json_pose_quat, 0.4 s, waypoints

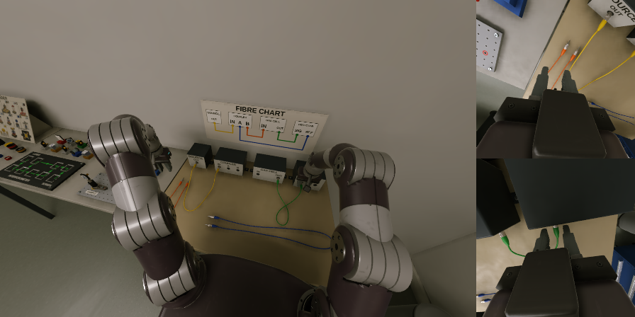R 561 -183 950, 21 0 -98, -1 -100 0, 30. L 424 472 1042, 13 5 -99, 32 -95 0, 30. Base. Camera 22 21 1608, 69 17 -71, 24 -97 0
{"right": {"position": [0.561, -0.183, 0.950], "rotation": [0.001, 0.994, -0.006, 0.106], "gripper": 0.030}, "left": {"position": [0.424, 0.472, 1.042], "rotation": [0.013, -0.984, -0.164, -0.066], "gripper": 0.030}, "base": [0.000, 0.000, 0.000]}

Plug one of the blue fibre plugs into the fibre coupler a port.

{"right": {"position": [0.500, -0.188, 1.000], "rotation": [0.000, 0.995, -0.006, 0.104]}, "left": {"position": [0.390, 0.402, 1.022], "rotation": [0.006, -0.898, -0.439, -0.008]}, "base": [0.001, 0.000, 0.001]}
